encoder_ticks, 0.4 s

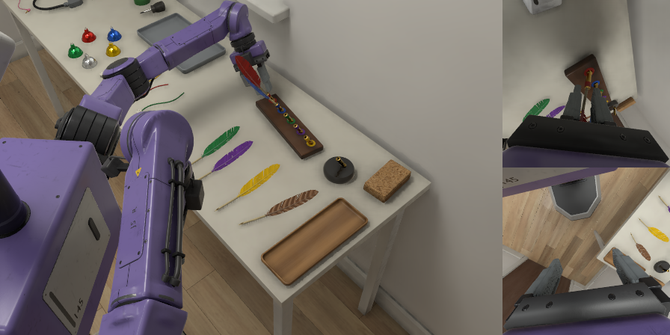R joints 121 11 100 106 84 117 -120, 288 56 303, 0 0 -100, 0 100 0, 94. L joints 152 112 48 64 60 112 11, 361 691 72, 40 -36 -84, 91 3 42, 21. Torso joints 646. Camera 474 -368 965, -10 65 -76, 99 10 -4
3424,2179,3182,3257,3008,3381,680,94,3780,3325,2591,2773,2731,3324,2176,21,646

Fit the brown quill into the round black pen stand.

3424,2178,3182,3258,3008,3381,680,94,3767,3319,2611,2770,2726,3339,2167,26,646
